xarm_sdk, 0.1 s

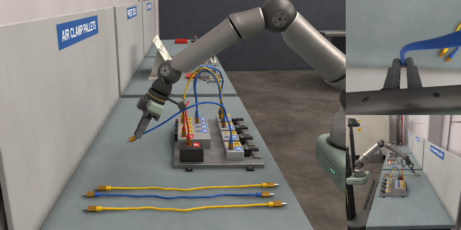R 742 23 125, 46 12 -88, -24 97 0, 10. Base. Camera 587 1189 552, 3 -95 -30, -100 -3 -2
arm.set_servo_cartesian([741.8, 23.2, 124.7, 179.9, 28.6, -166.2])
arm.set_gripper_position(77)
base.move(0.0, 0.0, 0.0)

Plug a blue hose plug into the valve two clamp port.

arm.set_servo_cartesian([716.7, -16.9, 158.6, 179.9, 16.1, -163.7])
arm.set_gripper_position(3)
base.move(-0.1, -0.1, 0.0)
